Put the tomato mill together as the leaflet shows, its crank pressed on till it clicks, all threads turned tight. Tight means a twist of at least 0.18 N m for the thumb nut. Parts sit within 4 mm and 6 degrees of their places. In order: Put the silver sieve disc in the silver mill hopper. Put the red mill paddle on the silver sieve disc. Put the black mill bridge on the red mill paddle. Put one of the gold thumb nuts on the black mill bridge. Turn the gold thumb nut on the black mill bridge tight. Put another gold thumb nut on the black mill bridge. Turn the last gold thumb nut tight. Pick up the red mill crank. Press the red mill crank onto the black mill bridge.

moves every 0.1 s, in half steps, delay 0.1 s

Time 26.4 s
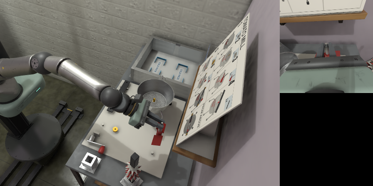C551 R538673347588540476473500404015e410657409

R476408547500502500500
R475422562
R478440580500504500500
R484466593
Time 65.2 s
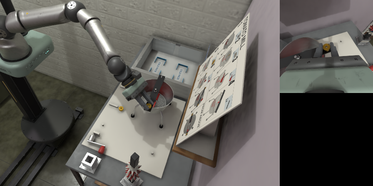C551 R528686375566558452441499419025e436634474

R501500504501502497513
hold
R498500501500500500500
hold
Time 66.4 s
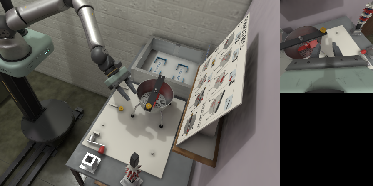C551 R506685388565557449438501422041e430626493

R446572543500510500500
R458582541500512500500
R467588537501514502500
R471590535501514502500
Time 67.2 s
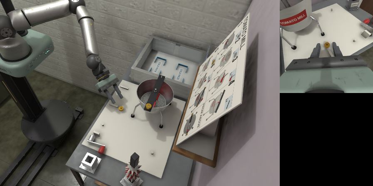C551 R490715403556557440427500432041e425648516

R500500500
R502504499
R511522489
R520540479
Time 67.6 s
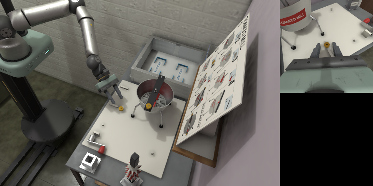C551 R491717402556557440427500432041e426650514

R520542479
R517534482
R514526486
R509520490
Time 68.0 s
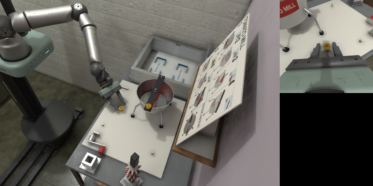C551 R495724398556557440427500432041e429656511

R502510495
hold
R502500499
R501500502500500500460
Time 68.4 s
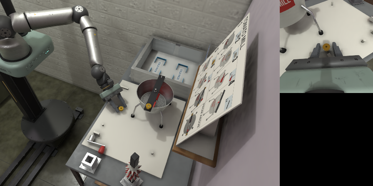C551 R495726397556557440427500432041e430658509

R500500500
hold
hold
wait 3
R506466509500496500500
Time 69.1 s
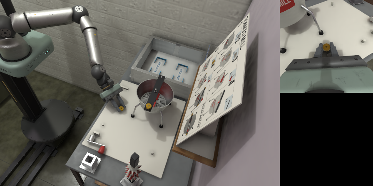C551 R495726397556557440427500432025e430658509

R513432521500492500500
R522424539501486502500e486434519
R532428554500480500500
R535428561500478500500
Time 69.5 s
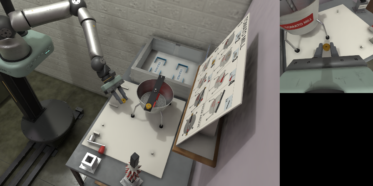C551 R500711405562558447435500424025e427645513

R537428560500478500500
R543432558502478499500
R552434554502478499500
R562438546500480500500e494458490
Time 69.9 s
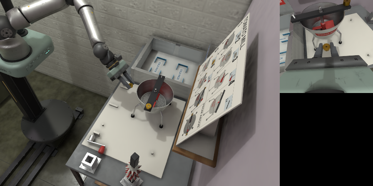C551 R510695418570558458448500414025e422632514

R571444538500482500500
R580454528500484500500
R587462519500486500500
R591468511499488498500
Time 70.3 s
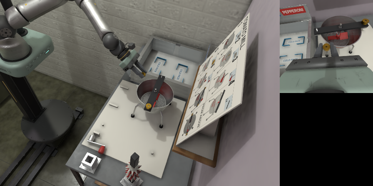C551 R525686424574558466458500409025e423626510

R587472506499490498500e525510451
R553484502
R516496502
hold
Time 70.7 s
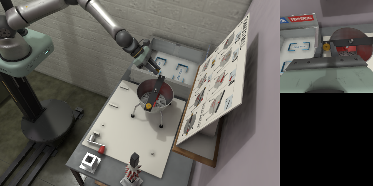C551 R539681426576558470464500407025e427627500

hold
R525504488
R548504481
R538510482
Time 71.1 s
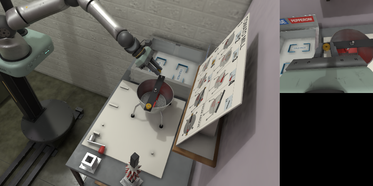C551 R543681424576558470463500407025e429628499

R513510495502500499500
R501512502
R500514500
R500514500
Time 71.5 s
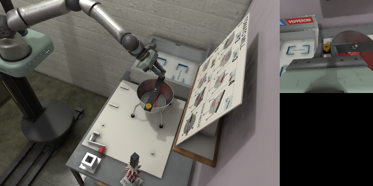C551 R547684423576558470463501407025e431631494

R500512500
R500508500
hold
hold
R500502500500500500510
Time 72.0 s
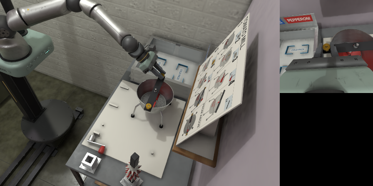C551 R547686423576558470463500407025e432632494

R500502500500500500505
hold
hold
R500490500498500494500
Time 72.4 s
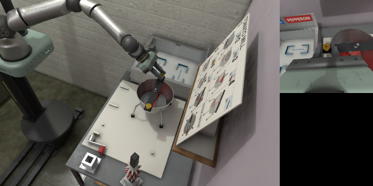C551 R547686423576558470463500407030e432632494

R500472500491502484500
R498470501488506477500e492518540
R498486501488506475500
R500498500488506475500
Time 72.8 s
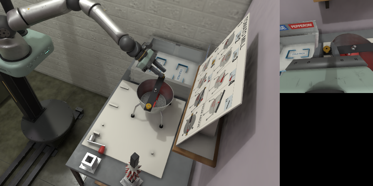C551 R546681423582546465461500408030e430633499

R499498498488506475500
R498498501487506473486
R498500501487506473500
R501500502487504473500
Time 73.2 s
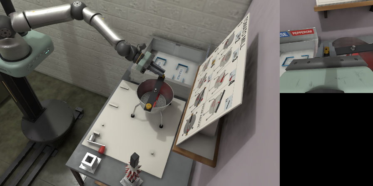C551 R546681423587525458457499410016e430652508

R500500500490504474500
R498508501492504480500
R499514503
R500514500
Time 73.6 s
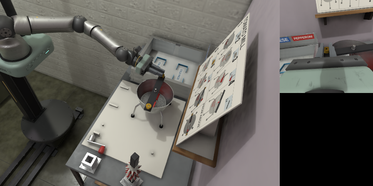C551 R546682423589508454454500411016e427675511

hold
R500510500500500500500
hold
hold
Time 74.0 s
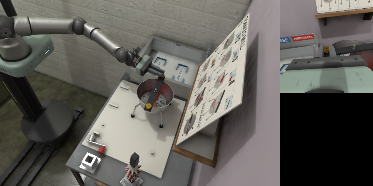C551 R546682423589506454454500411016e426679510

R518510491487498510500
R536512481476498516500
R543514474484500513500
R547516477498498505500
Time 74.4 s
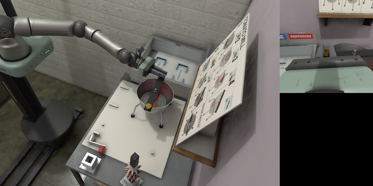C551 R551682421589506454455487412016e429679504

R545518473513500495500
R540518477525502488500
R511514496531502485500
R481510512529502486500
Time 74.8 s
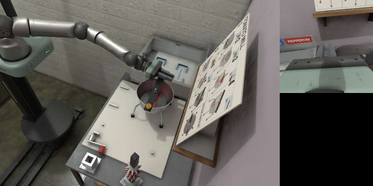C551 R558683417589507454454502411015e432676497

R461508522518502491500
R457508528504500499500
R458508530488498507500
R466508527476498514500
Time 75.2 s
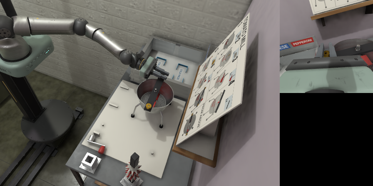C551 R549682421589507454453509412016e428677507

R496510510471496518500
R527512491471496518500
R540514477481498512500
R545516478497500503500
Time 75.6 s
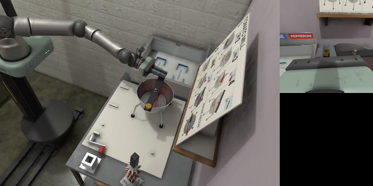C551 R551682421589506455456487411016e429680504

R547518472513502495500
R542518475526502490500
R510512492531502485500
R480510508531502485500
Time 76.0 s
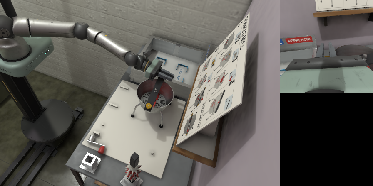C551 R558683417589507454454505412015e432676497

R461510520520500492500
R457508526506500498500
R459508527488498507500
R466508527474498515500
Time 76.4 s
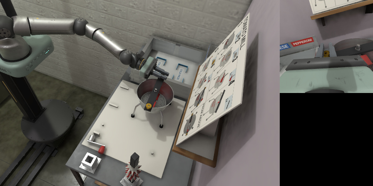C551 R550682420589507454453512412016e430675505

R496510510468498517500
R526512490472498516500
R540514477483498511500
R547516477496498506500
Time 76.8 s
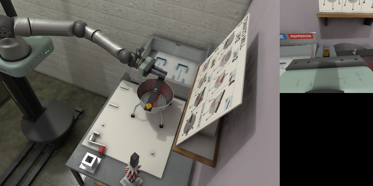C551 R552682421589506454455487412016e429680504

R545518473514500497500
R540518475525502488500
R510514494531502485500
R479510513531502485500
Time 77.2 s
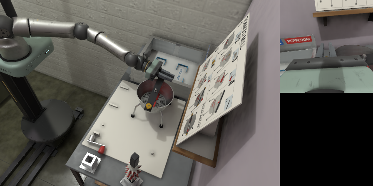C551 R558683417589507454454501411016e432677496

R461508522518502491500
R458508530
R458508530488498507500
R464508528474496515500
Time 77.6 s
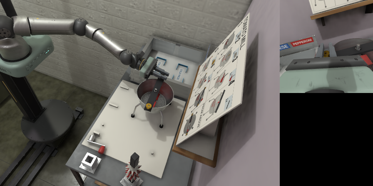C551 R550683420588507454453512412016e430675504

R494510511470496516500
R526512490473498518500
R540514477483500511500
R547516477
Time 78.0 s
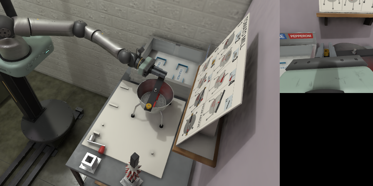C551 R550682421589506454455488412016e428680506

R545518473514500497500
R542518476528500489500
R510514494531502485500
R479510513529502486500
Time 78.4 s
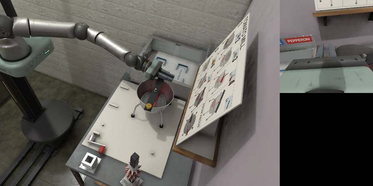C551 R558683417589507454454505411016e432676497

R461508522518502491500
R458508530504500499500
R459508527488498507500
R463508526476498514500
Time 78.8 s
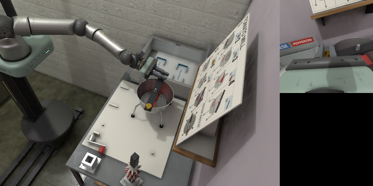C551 R550683420589507454454512412016e430676504

R494510511471498518500
R527512491471496518500
R540514477483498511500
R547516477
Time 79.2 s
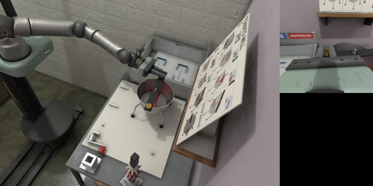C551 R551683421589506454455487411015e429681504

R547518472512502497500
R540518475526502490500
R510514494533502485500
R479510513530502484500
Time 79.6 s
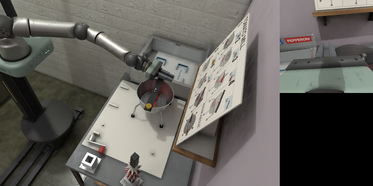C551 R558684417588507454454502411016e432677497

R461508522518500491500
R458508530504498499500
R460508529488498507500
R462508528477498513500e477516544
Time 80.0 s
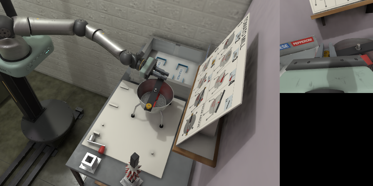C551 R549683421589507454454509412016e428678507

R476508521483500511500
hold
hold
R499508498
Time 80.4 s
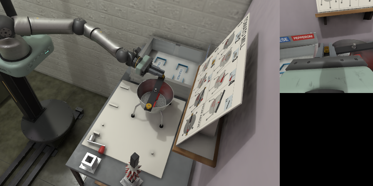C551 R546683424588506454454500411016e426679511

R499508498501500502521
hold
hold
hold
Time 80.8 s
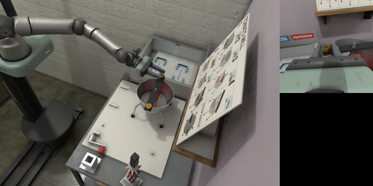C551 R546684423588507454454500411037e426679511

R502502499
R514508498501498502500
R531512492501500504500
R555510476
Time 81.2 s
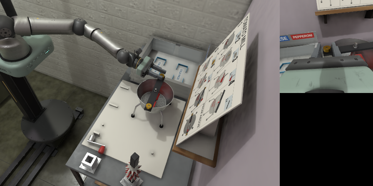C551 R549685422588509454454500411037e428678507

R569504468
R548500481
R514498503
R479498522500498500500
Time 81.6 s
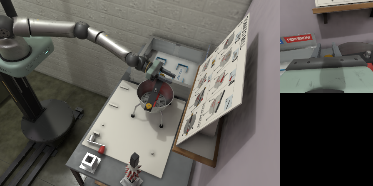C551 R559686419588509454453500412037e432675497

R454500531
R440500539
R444502533501498502500
R467502515506492510500
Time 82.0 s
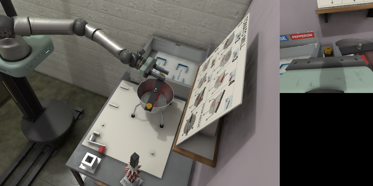C551 R549686424589509455454500411037e428677507

R492500497510484520500
R502500488510480524500
R501502491510480526500
R501502497510480526500
